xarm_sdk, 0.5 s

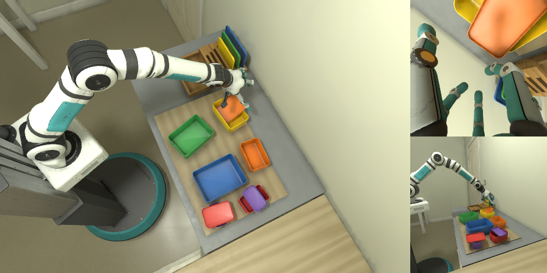R 771 -259 172, 62 -15 -77, 46 86 20, 154, tips 0 -111 135, 31 -10 147, 67 92 133, -18 25 146, -29 -10 147. Base. Camera 227 -547 1104, 26 23 -94, 71 -71 2
arm.set_servo_cartesian([771.3, -258.6, 172.0, 165.4, 37.1, 142.8])
arm.set_gripper_position(827)
arm.move_thumb(0.0, -110.7, 135.1)
arm.move_index(30.9, -9.9, 146.6)
arm.move_middle(66.7, 91.5, 132.8)
arm.move_ring(-18.2, 24.7, 146.3)
arm.move_little(-29.1, -9.7, 146.6)
base.move(0.0, 0.0, 0.0)

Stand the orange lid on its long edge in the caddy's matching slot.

arm.set_servo_cartesian([760.3, -277.1, 150.0, 166.1, 36.9, 143.6])
arm.set_gripper_position(829)
arm.move_thumb(0.0, -110.3, 135.6)
arm.move_index(30.8, -10.0, 146.5)
arm.move_middle(66.2, 91.2, 133.2)
arm.move_ring(-18.2, 24.6, 146.3)
arm.move_little(-29.0, -9.8, 146.7)
base.move(0.1, -0.1, 0.0)
